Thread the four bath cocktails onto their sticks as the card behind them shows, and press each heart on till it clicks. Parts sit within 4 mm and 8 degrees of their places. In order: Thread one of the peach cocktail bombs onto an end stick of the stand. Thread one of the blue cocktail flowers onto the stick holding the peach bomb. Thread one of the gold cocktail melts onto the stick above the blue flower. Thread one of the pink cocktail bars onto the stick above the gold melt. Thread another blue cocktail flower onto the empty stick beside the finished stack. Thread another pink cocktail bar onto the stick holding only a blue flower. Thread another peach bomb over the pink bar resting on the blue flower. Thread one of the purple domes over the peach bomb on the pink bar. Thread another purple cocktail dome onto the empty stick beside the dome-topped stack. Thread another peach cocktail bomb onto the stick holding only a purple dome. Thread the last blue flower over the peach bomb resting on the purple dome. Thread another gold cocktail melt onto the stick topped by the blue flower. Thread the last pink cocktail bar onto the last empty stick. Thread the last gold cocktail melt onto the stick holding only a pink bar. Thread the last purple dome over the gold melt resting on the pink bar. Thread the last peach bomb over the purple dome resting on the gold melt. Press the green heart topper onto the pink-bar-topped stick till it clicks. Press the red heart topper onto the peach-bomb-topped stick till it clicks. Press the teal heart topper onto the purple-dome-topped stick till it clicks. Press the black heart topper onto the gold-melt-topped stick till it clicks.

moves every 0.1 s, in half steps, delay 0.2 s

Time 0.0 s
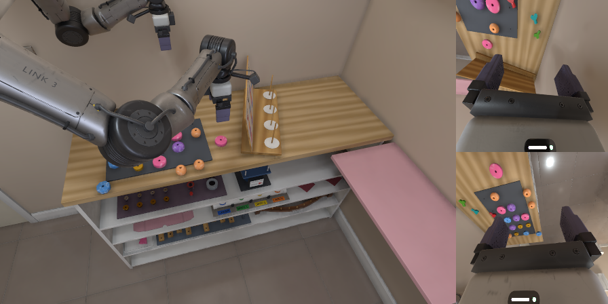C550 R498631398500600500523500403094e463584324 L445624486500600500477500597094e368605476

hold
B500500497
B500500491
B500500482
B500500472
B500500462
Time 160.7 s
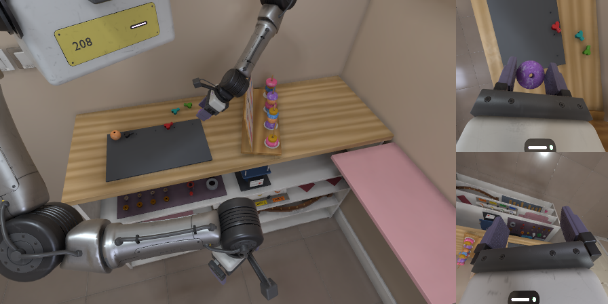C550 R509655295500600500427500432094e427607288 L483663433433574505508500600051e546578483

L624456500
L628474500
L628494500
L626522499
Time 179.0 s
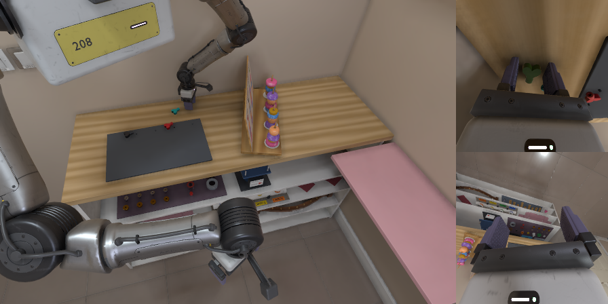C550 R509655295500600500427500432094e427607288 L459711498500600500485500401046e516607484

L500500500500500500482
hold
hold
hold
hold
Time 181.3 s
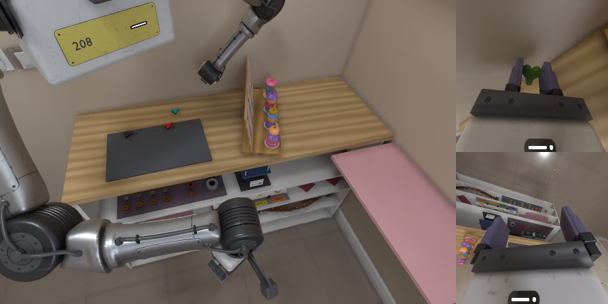C550 R509655295500600500427500432094e427607288 L485672514493552585580554474031e537584488

L480406486556426482490
L480414479551424486500
L480424476547424488500
L488444468542424492500
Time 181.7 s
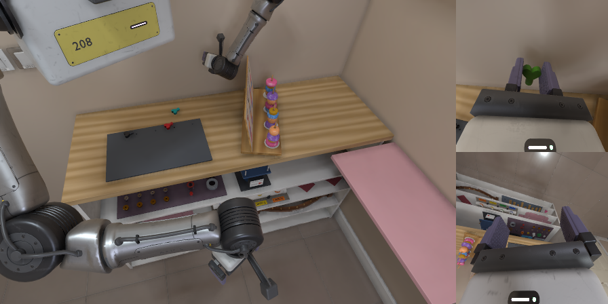C550 R509655295500600500427500432094e427607288 L482651514451519585583538540031e543572490

L498464460538424494500
L509478451531426497500
L520488446526432498500
L524502451517446500500
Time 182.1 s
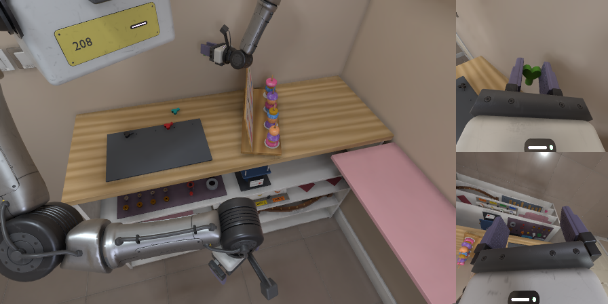C550 R509655295500600500427500432094e427607288 L480639507413501550549514586031e545561492

L522512461512460501500
L512512479504478501500
L505506493
L500500500
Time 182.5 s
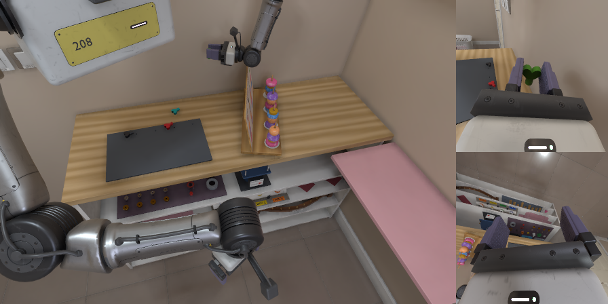C550 R509655295500600500427500432094e427607288 L484638497401497511511501599031e546559492

hold
hold
B502505500
B507514500
B514525500
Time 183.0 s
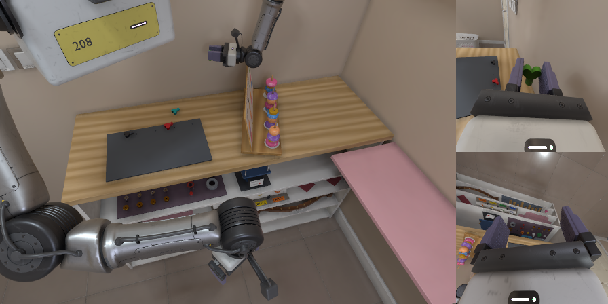C550 R509655295500600500427500432094e427607288 L485639496400497508508501600031e545560492

B520536500
B524545500
B528551500
B531555500
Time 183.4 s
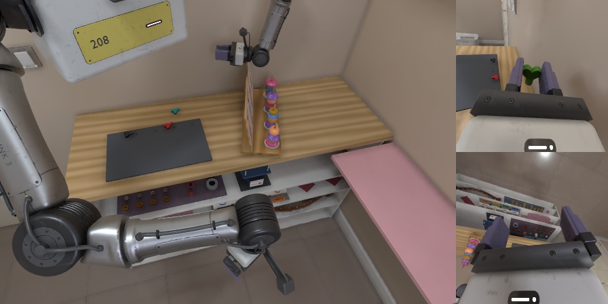C550 R519655297500600500427500432094e437607291 L495639498400497508508501600031e556560494

B532558500
B531559500
B531557500
B530553500
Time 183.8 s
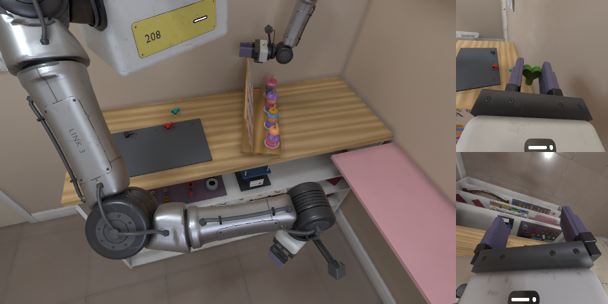C550 R544655304500600500427500432094e463607297 L521639505400497508508501600031e581560501

B526548500
B522542500
B518533500
B513523500
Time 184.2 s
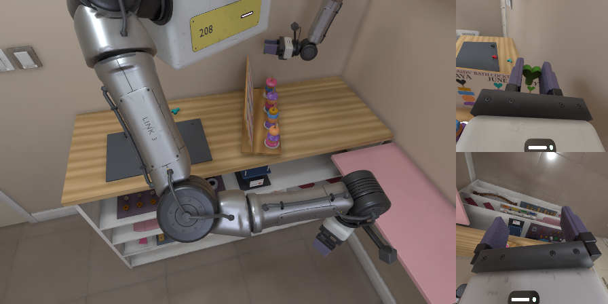C550 R570654310500600500427500432094e488607304 L547639511400497508508501600031e607560508

B507512500
hold
hold
hold
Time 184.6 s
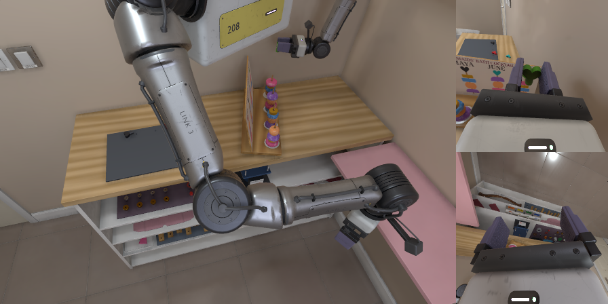C550 R582655314500600500427500432094e500607307 L559639515400497508508501600031e619560511

hold
hold
hold
L500522500
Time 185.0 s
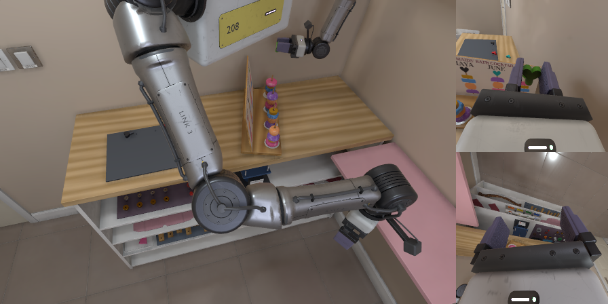C550 R581655313500600500427500432094e500607307 L558639515400497508508501600031e618560510

L500546500
L497568501
L497580501
L497584501
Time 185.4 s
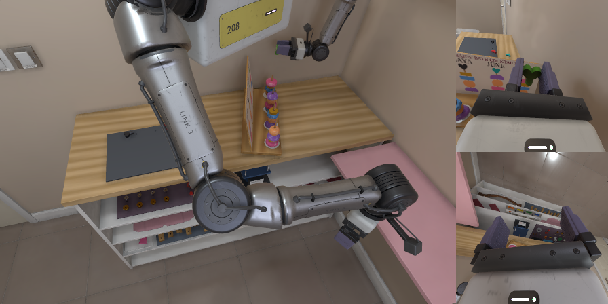C550 R582655313500600500427500432094e500607307 L558643515400497508508501600031e617564510

L498578499
L500564500501500498500
L500548500
L499526502
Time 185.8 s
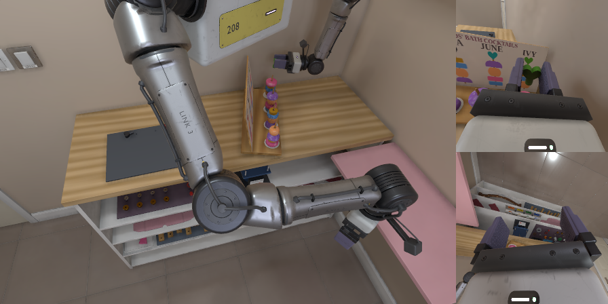C550 R582655313500600500427500432094e500607307 L558660515400497508508501600031e612580508

L499508502500500500500
hold
L500498500
hold
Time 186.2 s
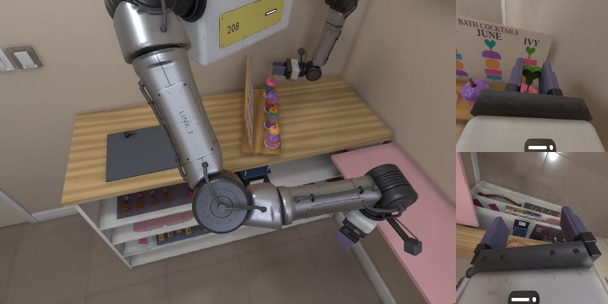C550 R582655313500600500427500432094e500607307 L557667515400497508508500600031e609587506

L500504500502500501500
L500508500
L498510499
L500510500
L500512500
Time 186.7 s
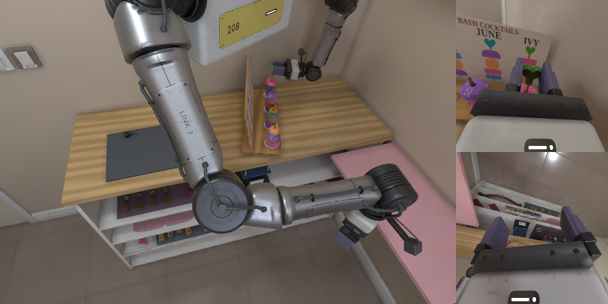C550 R582655313500600500427500432094e500607307 L557667515400496507508499600031e609588506

L500512500
L498508499
L500504500
hold
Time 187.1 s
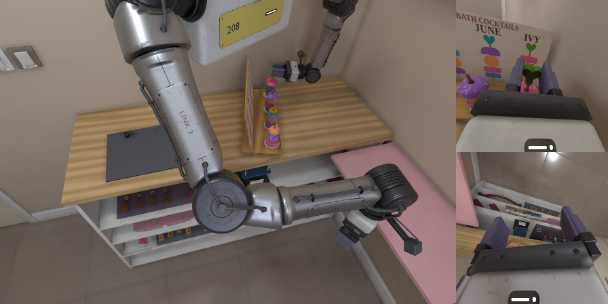C550 R582655313500600500427500432094e500607307 L557670515400496507507499600031e607590505

hold
L500504500
L500508500
L500512500
L500514500
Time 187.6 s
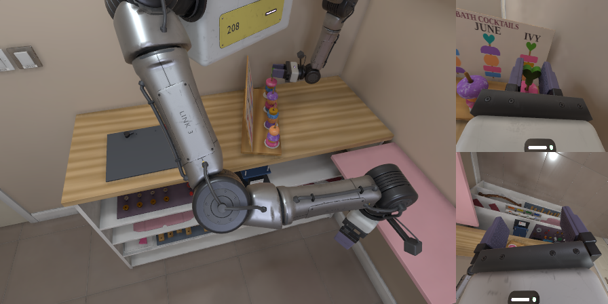C550 R582655313500600500427500432094e500607307 L557670515400496507508499600031e607591505

L500516500
L500516500501502496500
L500514500
hold
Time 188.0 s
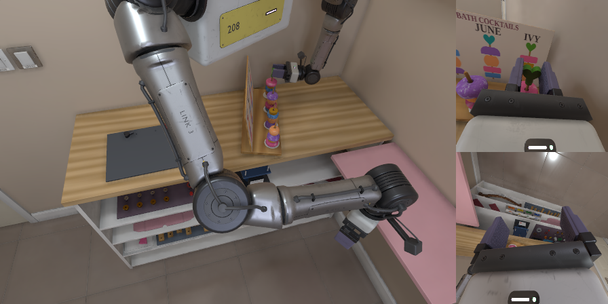C550 R582655314500600500427500432094e500607307 L558671515400494507507500600031e606592504

hold
L500508500
L500504500
L500502500
L500498500
hold
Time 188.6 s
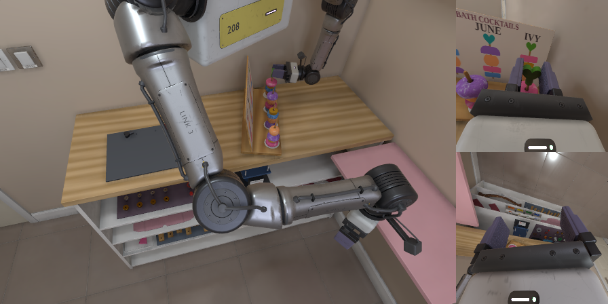C550 R582655314500600500427500432094e500607307 L557671515400495507507499600031e607592504

hold
hold
L500500500498502499516
hold
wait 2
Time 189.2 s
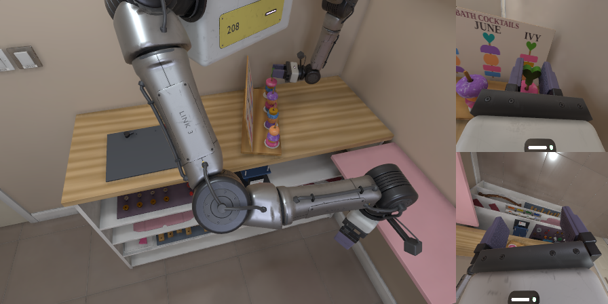C550 R582654313500600500427500432094e500607307 L557671515400496508508499600031e607591505

hold
L500502500500500500500
hold
L500500500
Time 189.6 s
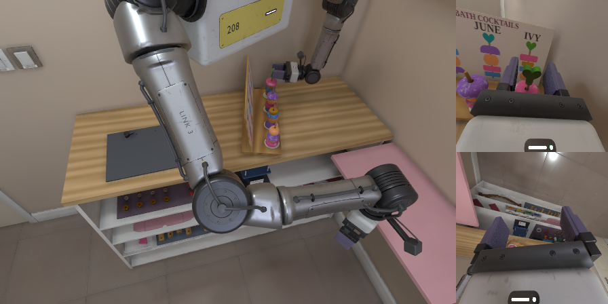C550 R582655313500600500427500432094e500607307 L557671515400497508508499600047e607591505

hold
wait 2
L527496499
L551488493
L540460484500496493500
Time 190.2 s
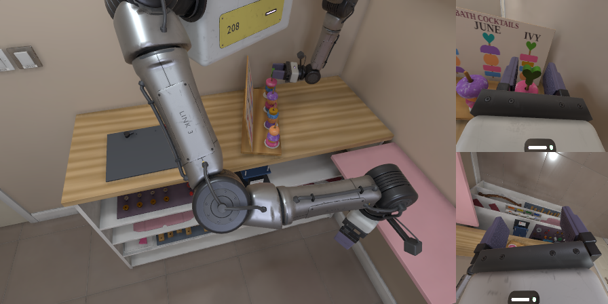C550 R582655313500600500427500432094e500607307 L557671515400497508508499600047e607591505

L502436475499492484500
L451436469499486477500
L410452458500482471500
L387464449500480468500
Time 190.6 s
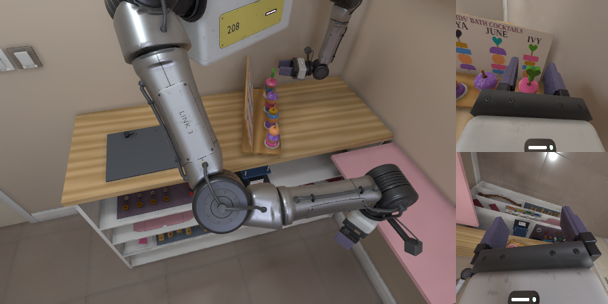C550 R582655313500600500427500432094e500607307 L564663512400502506506499600047e613580507

L384470450501480467500
L384472450502478465500
L384476450505478465500e494490508
L384488450506478466500
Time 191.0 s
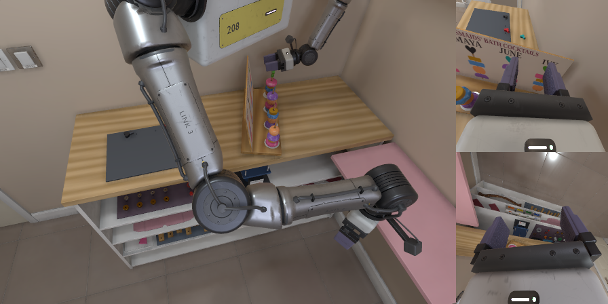C550 R582655313500600500427500432094e500607307 L543655502403524493493499600047e615567512

L386502451506480466500
L391516454507480468500
L402528455508480471500
L407538456508482471500e459614467
